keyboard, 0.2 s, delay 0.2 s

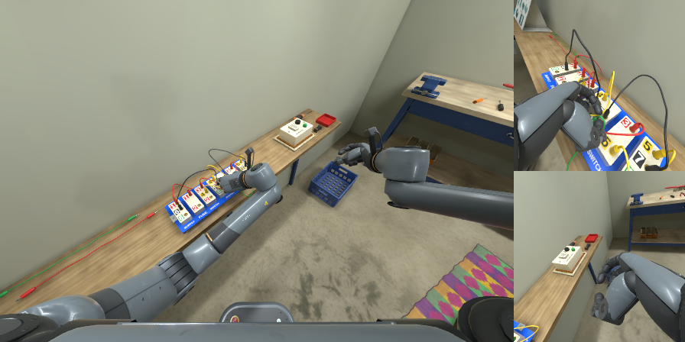R 277 406 428, -58 70 41, 68 14 72, 8, tips 17 29 107, 25 63 109, 6 44 75, -13 40 67. L -112 550 456, -14 70 70, 92 -17 35, 0, tips 17 -34 107, 25 -58 108, 6 -43 70, -13 -41 62. Base. Head 0 48. Camera 622, 0 74 67, 100 0 0

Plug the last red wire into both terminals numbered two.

R> a22 r3 w2 k2 q4 l9 L> d4 r30 s16 z8 thumb 0 -1 0 index 0 1 0 ring 0 0 1
